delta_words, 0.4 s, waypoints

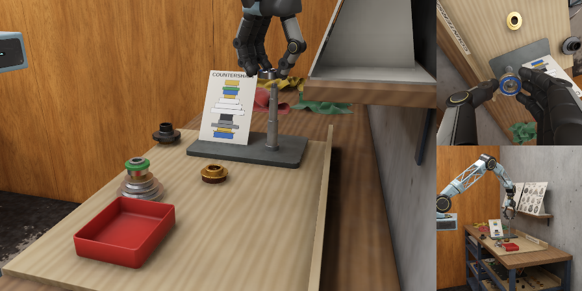R 109 145 827, -2 100 3, -73 -3 68, 46, tips 0 -33 176, 30 27 177, 0 36 179, -30 26 177. Camera 373, -1 37 93, 100 2 0

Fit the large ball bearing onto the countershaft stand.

R right 16 down 6 away 27 ccw 2 close 15t500508498i500500500m500488497
